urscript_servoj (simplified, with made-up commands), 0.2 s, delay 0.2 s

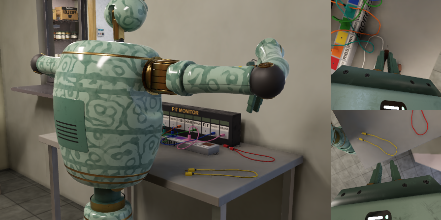R joints 91 87 -69 120 145 -111 -7, 371 -364 1085, 6 29 -96, 98 -22 -1, 23. L joints 52 96 -70 122 116 -51 -55, 363 368 921, 24 -42 -88, -97 -14 -19, 11. Torso joints 330. Base. Camera -782 -1026 1311, 72 68 -18, 69 -73 0
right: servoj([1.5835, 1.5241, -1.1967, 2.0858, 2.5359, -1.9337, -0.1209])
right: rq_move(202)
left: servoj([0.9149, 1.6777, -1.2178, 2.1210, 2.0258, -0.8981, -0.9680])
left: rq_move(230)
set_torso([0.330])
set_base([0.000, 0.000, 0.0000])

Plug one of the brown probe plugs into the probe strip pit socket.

right: servoj([1.5832, 1.5249, -1.1967, 2.0857, 2.5359, -1.9331, -0.1221])
left: servoj([1.0188, 1.5007, -1.0575, 2.2514, 1.7767, -1.1068, -0.6858])
left: rq_move(255)
set_base([0.000, 0.000, -0.0002])
